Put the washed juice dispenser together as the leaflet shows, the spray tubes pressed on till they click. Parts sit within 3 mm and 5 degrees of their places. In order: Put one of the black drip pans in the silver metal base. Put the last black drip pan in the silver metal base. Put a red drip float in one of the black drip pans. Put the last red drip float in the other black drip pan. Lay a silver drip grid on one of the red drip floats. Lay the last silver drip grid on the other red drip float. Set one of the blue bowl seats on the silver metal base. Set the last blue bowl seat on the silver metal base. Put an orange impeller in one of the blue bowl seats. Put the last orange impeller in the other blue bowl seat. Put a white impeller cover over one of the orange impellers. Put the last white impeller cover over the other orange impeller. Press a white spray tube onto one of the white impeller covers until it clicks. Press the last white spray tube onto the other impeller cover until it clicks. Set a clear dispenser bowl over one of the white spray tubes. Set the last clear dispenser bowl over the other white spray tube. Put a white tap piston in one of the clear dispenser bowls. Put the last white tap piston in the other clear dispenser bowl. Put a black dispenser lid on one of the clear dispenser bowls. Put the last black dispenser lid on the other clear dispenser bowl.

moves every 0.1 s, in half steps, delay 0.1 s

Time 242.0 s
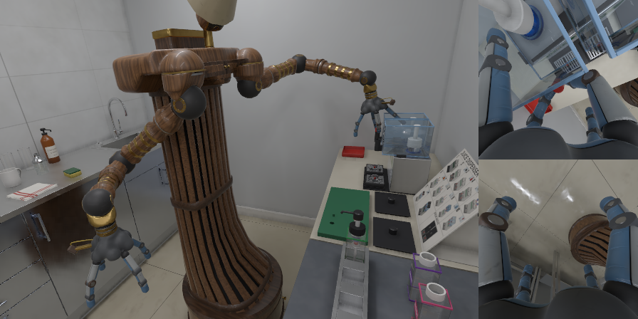C521 R388659419500600500549500587195t500390679i609500679m500609679r391500679e362594519 L683606602525597494474501403021t500520678i625500673m500479678r384500676e589514673

Lt500502500m500499500
Lt500502500m500498500
Lt500503500i502500499m500498500r496500498
Lt500502500m500498500
L498494499t500503500i509500494m500497500r487500494
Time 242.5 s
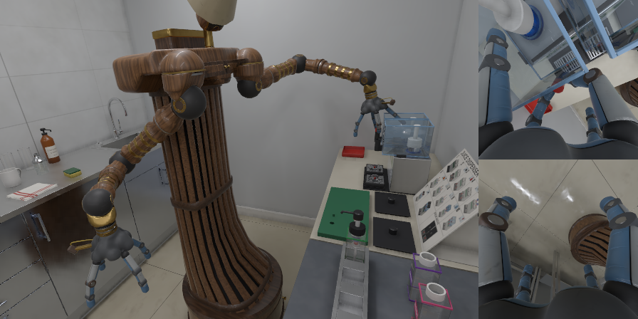C521 R388659419500600500549500587195t500390679i609500679m500609679r391500679e362594519 L683606602525597494474500403027t500523678i626500673m500477678r383500676e589514673

L497480498t500504501i513500491m500496501r485500492
L497464498i510500493m500496501r480500488
L496448500t500503501r485500489
L497434501i505500496r488500491
L497430501t500501500i505500495r493500494
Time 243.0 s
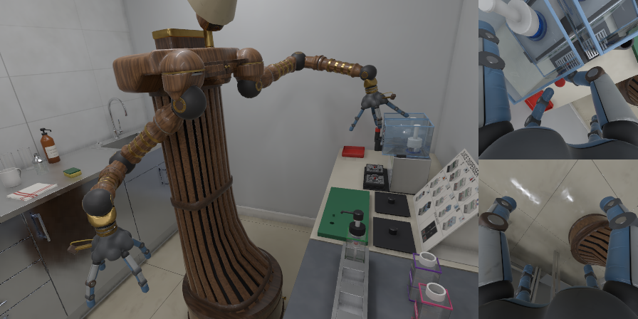C521 R388659419500600500549500587195t500390679i609500679m500609679r391500679e362594519 L683597602525597494474501403036t500528679i637500665m500472679r360500663e588510673

L497434498t500502500i505500495m500497500
L497446498500498500500t500503500i507500494
L494458494499494502500r498500498
L474466477496484502500
L450470459493474503500
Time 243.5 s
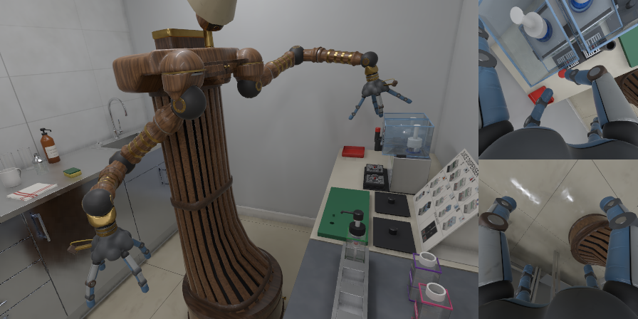C521 R388659419500600500549500587195t500390679i609500679m500609679r391500679e362594519 L682583601525597494478500403042t500531679i646500657m500469679r357500660e586502673

L433484444491470507500
L426500437492466509500
L425514434493466508500e507490488
L428518436493468508500e513524498
L442516449491474507500e513532501
